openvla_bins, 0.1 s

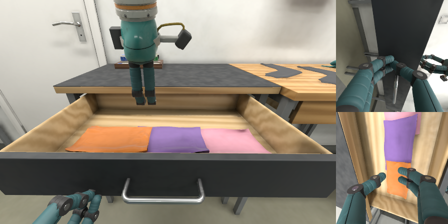R -46 -44 308, 0 68 74, 3 74 -67, 26, tips 0 -22 145, 12 21 146, -12 21 146. L -137 150 226, 22 -31 92, 4 -94 -33, 0, tips 0 4 144, 12 -4 146, -12 -4 146. Base. Head 0 29. Camera 943, 0 -88 -48

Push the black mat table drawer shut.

128 128 128 128 128 128 52 128 128 128 128 128 128 128 128 128 129 128 129 127 127 127 0 128 128 128 128 128 128 128 128 128 128 128 128 128 128
